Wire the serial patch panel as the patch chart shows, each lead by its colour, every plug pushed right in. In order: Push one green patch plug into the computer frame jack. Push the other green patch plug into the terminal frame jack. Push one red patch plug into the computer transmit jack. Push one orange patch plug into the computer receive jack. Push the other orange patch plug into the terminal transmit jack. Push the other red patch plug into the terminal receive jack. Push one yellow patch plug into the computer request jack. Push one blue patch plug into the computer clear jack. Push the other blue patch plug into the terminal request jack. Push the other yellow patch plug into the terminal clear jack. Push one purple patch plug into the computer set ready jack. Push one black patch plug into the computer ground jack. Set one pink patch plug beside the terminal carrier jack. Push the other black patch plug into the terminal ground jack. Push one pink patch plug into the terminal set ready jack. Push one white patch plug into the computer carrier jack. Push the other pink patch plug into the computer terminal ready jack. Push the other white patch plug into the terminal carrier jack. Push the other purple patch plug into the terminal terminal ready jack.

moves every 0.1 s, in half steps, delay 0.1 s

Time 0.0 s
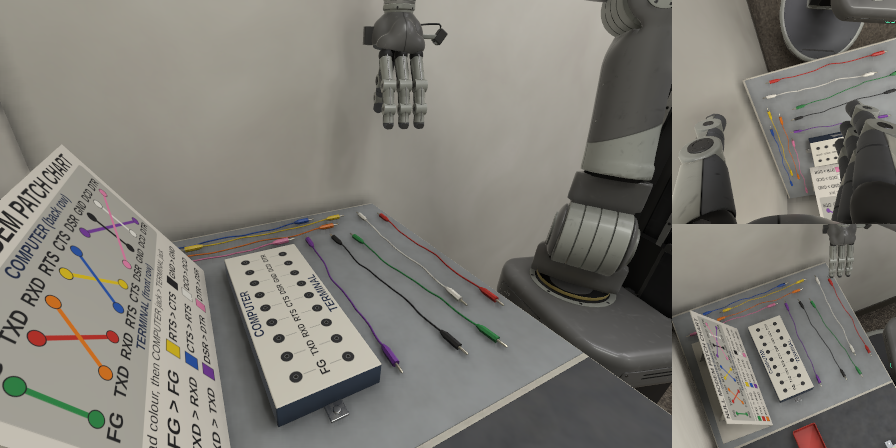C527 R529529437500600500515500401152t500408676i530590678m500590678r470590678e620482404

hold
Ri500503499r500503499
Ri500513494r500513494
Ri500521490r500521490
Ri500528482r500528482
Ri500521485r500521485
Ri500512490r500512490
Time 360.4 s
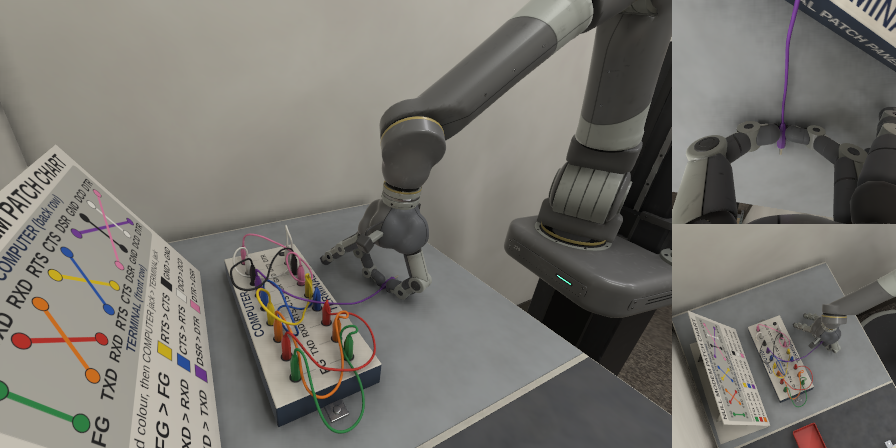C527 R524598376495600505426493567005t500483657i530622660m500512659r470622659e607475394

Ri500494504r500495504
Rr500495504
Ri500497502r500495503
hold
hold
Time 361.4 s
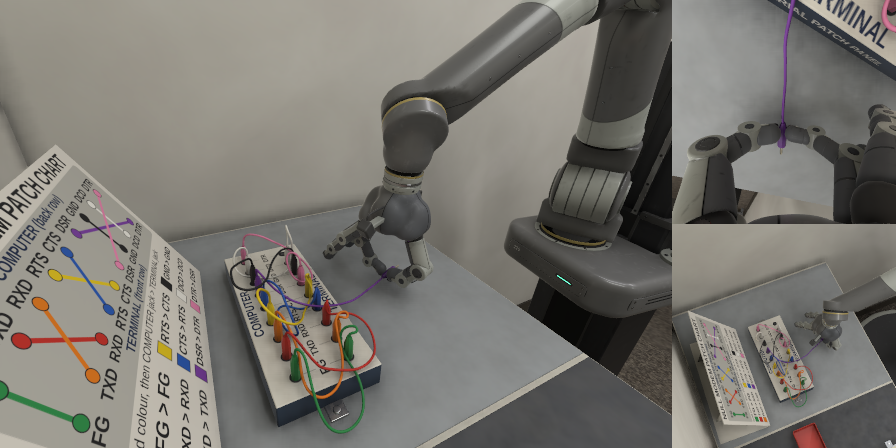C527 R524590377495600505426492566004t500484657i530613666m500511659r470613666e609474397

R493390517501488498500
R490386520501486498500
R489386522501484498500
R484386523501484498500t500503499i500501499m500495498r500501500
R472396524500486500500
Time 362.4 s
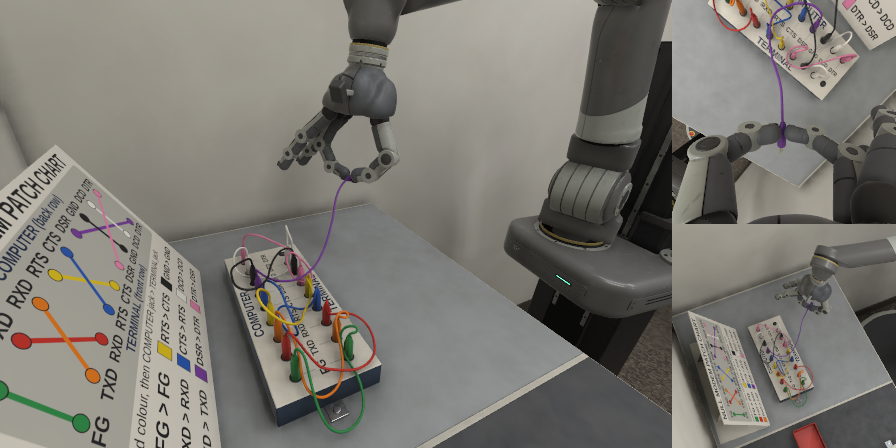C527 R505552389486598487413494548003t500484658i530615664m500511660r470615665e613471406

R453532510453500527500
R457530508453500527500
R460530508454502526500
R461532506454502526500e463510503
R460534503453502527500e446516500
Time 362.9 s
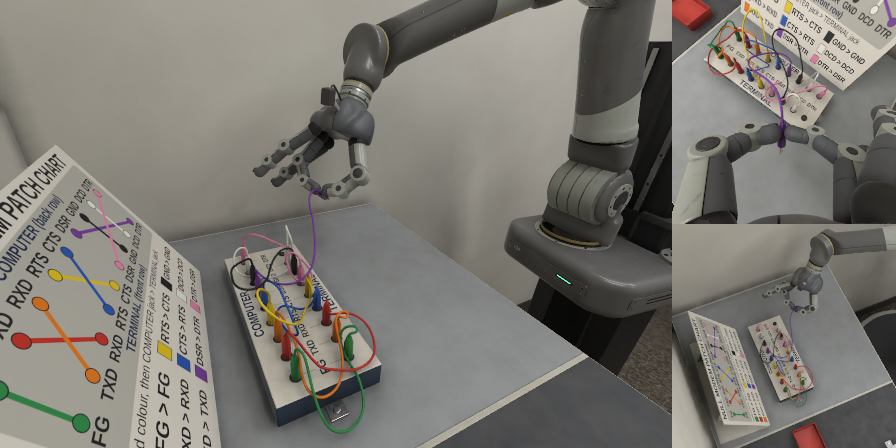C527 R492559391465578448414495550003t500484658i530615664m500511660r470615665e609472411

R456536503451500526500
R455538504451500526500
R453546500450502528500
R452550495451502526500
R458552494463502520500
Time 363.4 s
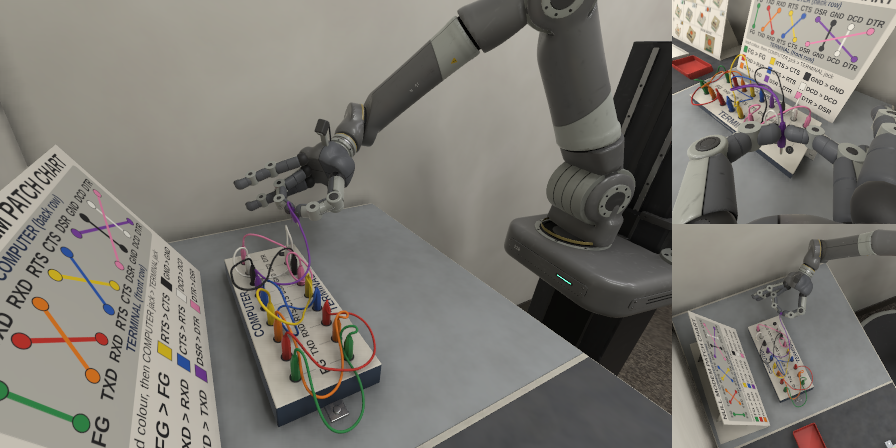C527 R479569390451537421414496552003t500484658i530615664m500511660r470615665e587480413

R469548492479502512500
R483532493
R495516496497502500500
hold
hold
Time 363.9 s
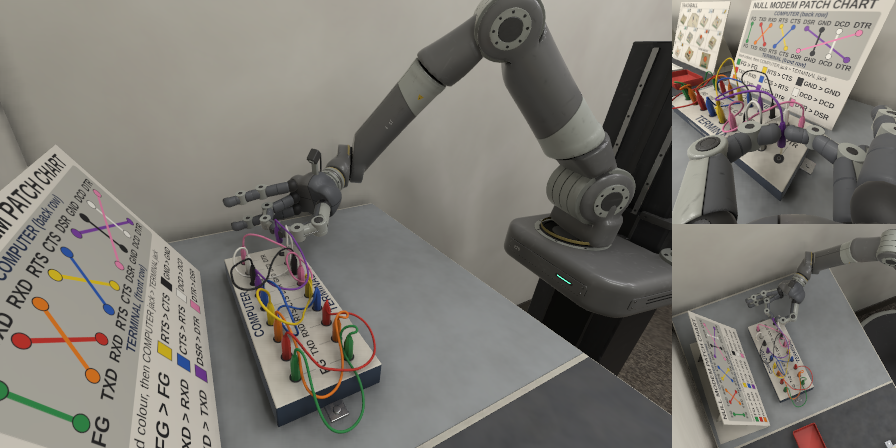C527 R473577389448522417415497553003t500484658i530615664m500511660r470615665e571491416

R500502500
R500512500
R503520500
R501518498i500499501r500499501
R500510497
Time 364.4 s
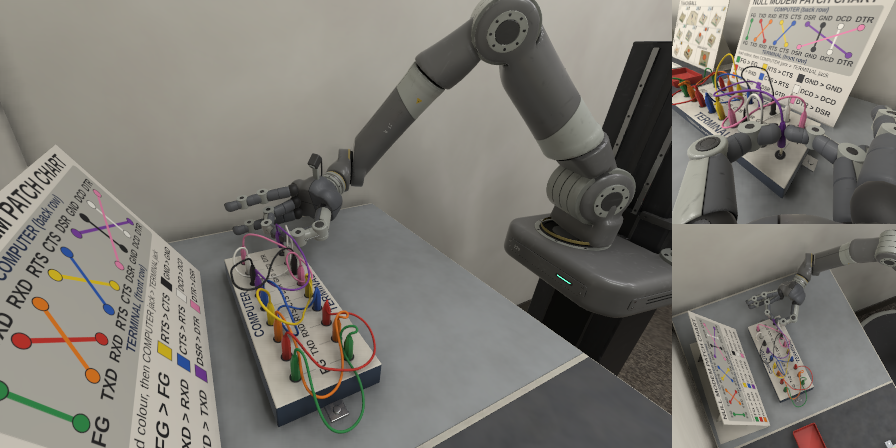C527 R474580388448522418415497553003t500484658i530615664m500511660r470615665e570492416

R498506499i500498502
R500506503r500500499
R502504504i500498501r500501499
R504502505i500498501r500500499
R504502508t500504498i500498501m500495497r500497502
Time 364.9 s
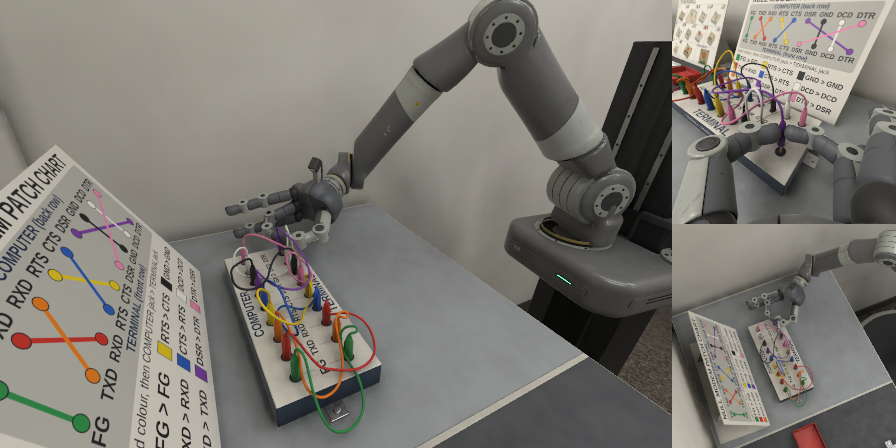C527 R474581389448522418415497553003t500484658i530612667m500511660r470615665e569493416

R505504511i500497502m500494497r500494504
R504504508t500505498i500495503m500493496r500493505
Ri500493504m500492496r500492505
Rt500506497i500492505r500493504
Ri500493504m500491495r500493504
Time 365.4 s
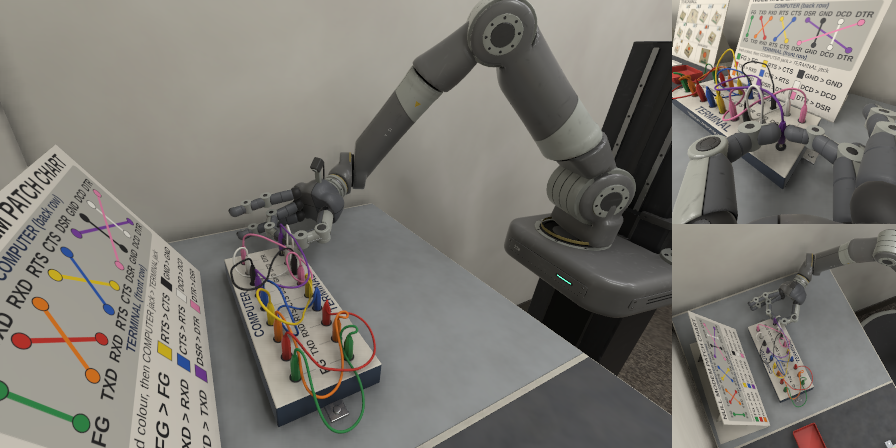C527 R475582390448522418415497553003t500484658i530606670m500511660r470606670e569493417

Rt500507496i500492504m500490494r500493504
Ri500493503r500493504
Rt500508495i500497501m500488493r500496502
R499502502i500505498r500504498
Rt500509495i500509496m500487492r500508495
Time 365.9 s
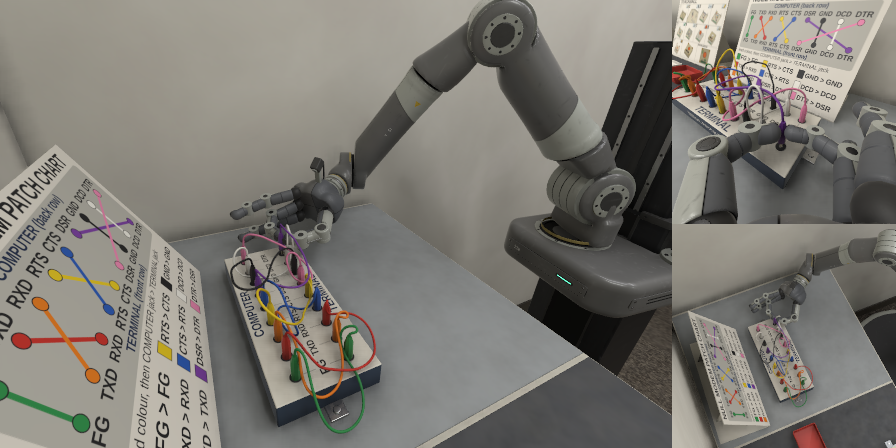C527 R475582390448522418415497553003t500484658i530597675m500511660r470598675e569493417

R500504500i500510495m500486492r500510494
Rt500510494i500507496
Rm500485491r500505497
R500504503t500511494
R500506503t500511493m500484490
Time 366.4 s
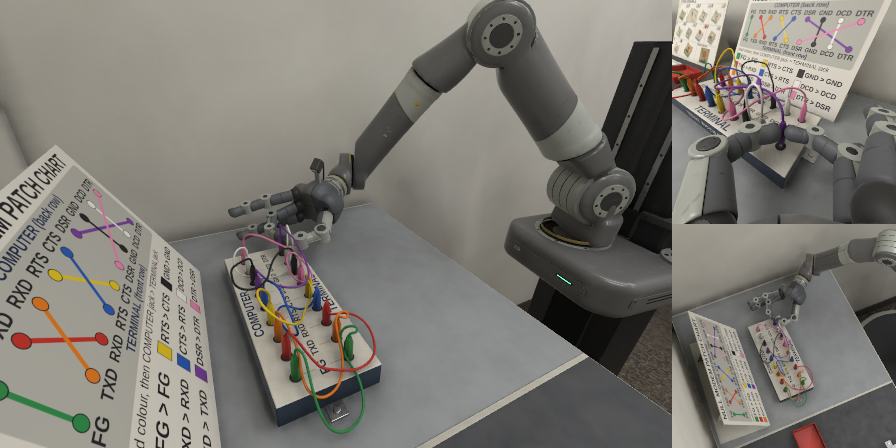C527 R475582390448522418415497553003t500484658i530609669m500511660r470608669e569493417

R500508500
R500510500t500512492i500499500m500482489r500499501
R500514503
R499518502t500513492i500499501m500481488r500498501
R500520500
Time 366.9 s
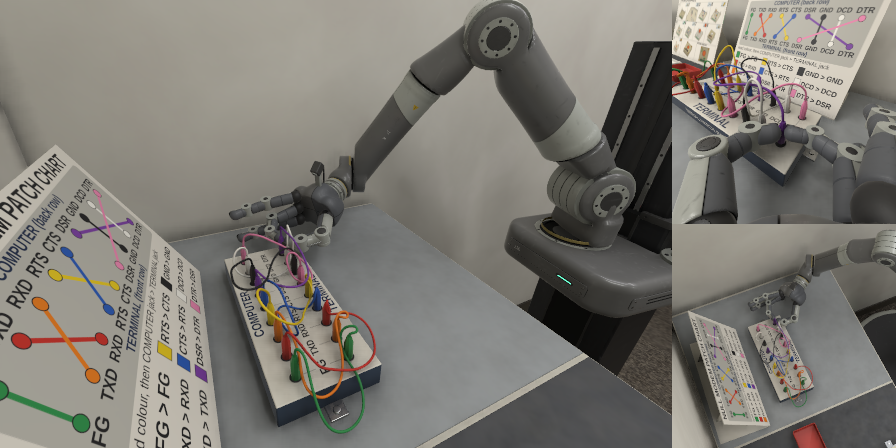C527 R475584390448521418415497553003t500484658i530608669m500510660r470609669e568494417

R500520500t500514491i500499501m500480487r500498501
R499520502
R499522502t500515490i500498501m500479486r500499501
R498520503i500498501m500478485r500498501
R500518503
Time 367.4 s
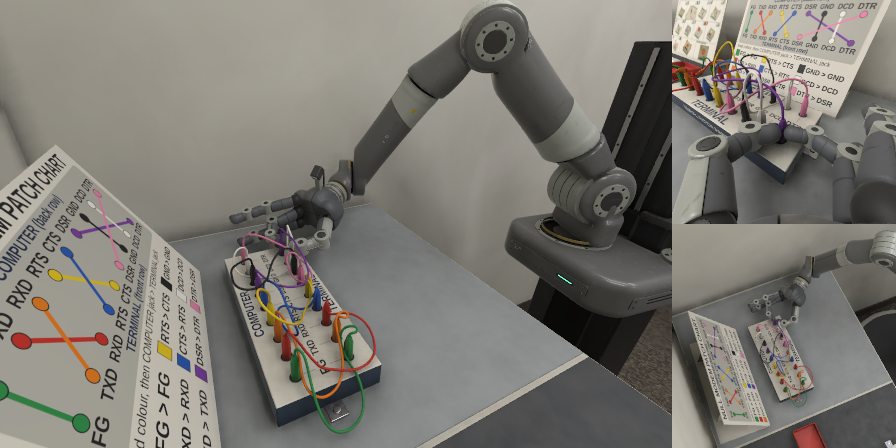C527 R474586390448521417415497553002t500484658i530607670m500510660r470607670e566495418

R503516500t500516490i500498501m500477484r500498501
R502516501
Rt500516489i500498501m500476483r500498501
hold
Rt500517489i500498501m500475482r500498501
Rt500518488i500498501m500474481r500498501
hold
Rt500514491i500498501m500479486
R500514503t500505497i500501500m500492496r500501500
R500510503t500499500m500501500
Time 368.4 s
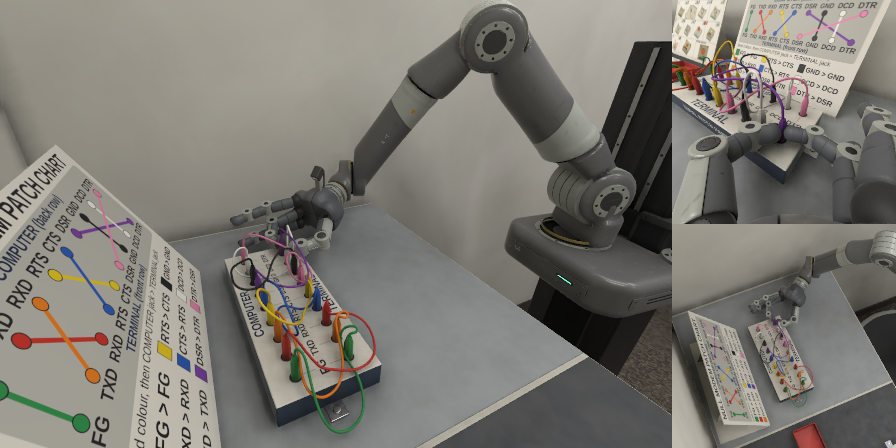C527 R474586390447521418415497553002t500484658i530602672m500510660r470602672e566496418

R500506503t500498500m500502500
R500498500t500497500m500504500
Rt500496500m500505500
R501494498t500495499i500510493m500506500r500510494
R504488505t500497499i500514491m500505500r500515490
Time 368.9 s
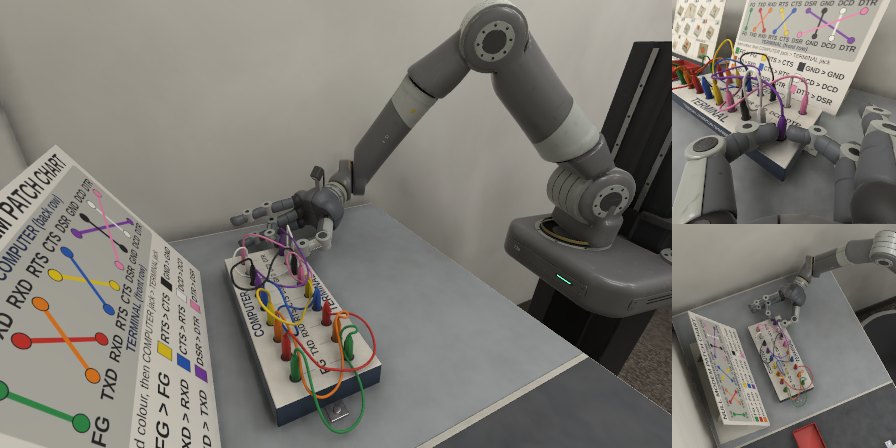C527 R475586391448522418415497553010t500480659i530604672m500514660r470603672e567495418

R511476513i500515489m500504500r500516489
R526456519507500498500t500497500i500512491m500506500r500512490
R542440521515500493500t500498500m500504500r500508493
R563432511521500488500t500490500i500507494m500511500
R573438501525500486500t500498500m500502500r500503497
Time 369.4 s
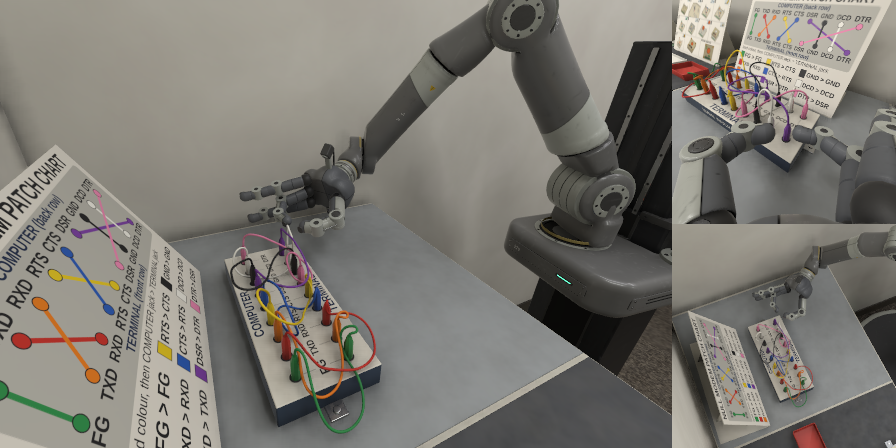C527 R482575395448530420415496553021t500477658i530620661m500521660r470622659e577487418

R561464498521500488500t500491501m500508500r500502499
R541496498514498491500t500492501m500507500
R520510497m500508500
R507504498503498500500t500495500
hold
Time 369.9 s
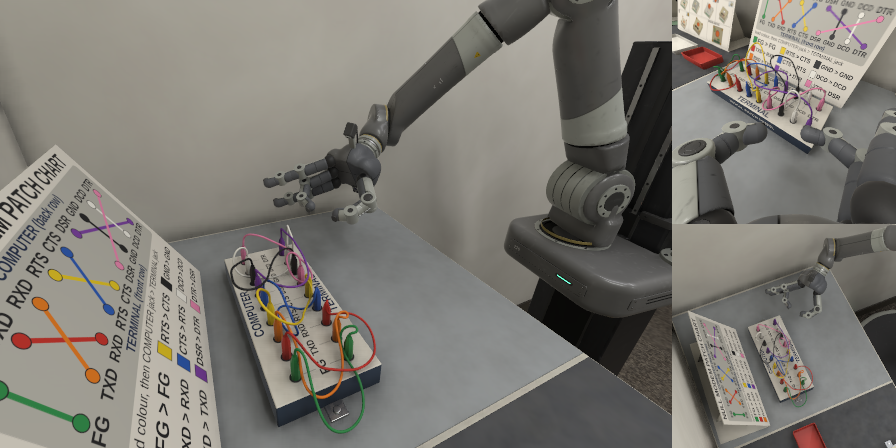C527 R494570394451544425415496553040t500467658i530624657m500531660r470625657e597476416

hold
hold
hold
hold
hold
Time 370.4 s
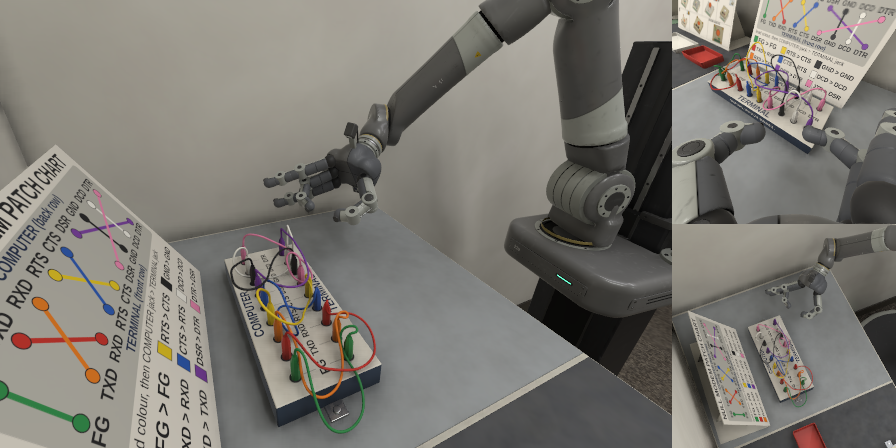C527 R494570394451545425415495552045t500465658i530625657m500533660r470625657e597476415

hold
hold
hold
hold
hold
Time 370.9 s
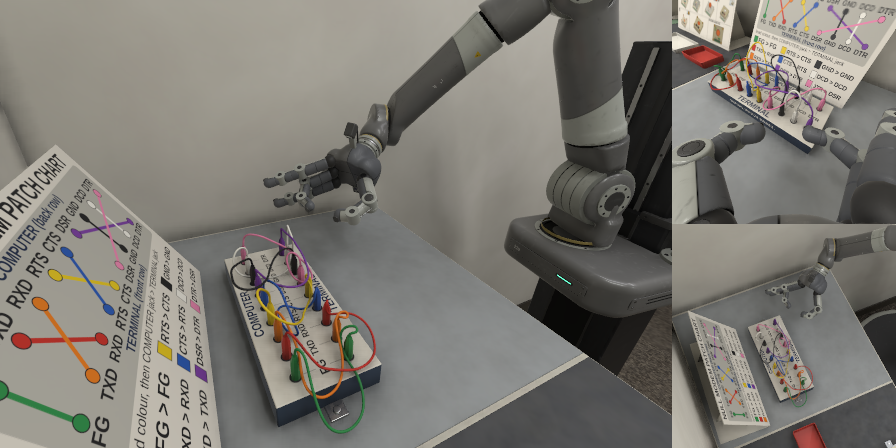C527 R494570394451545425415495552045t500465658i530625657m500533660r470625657e597476415

done
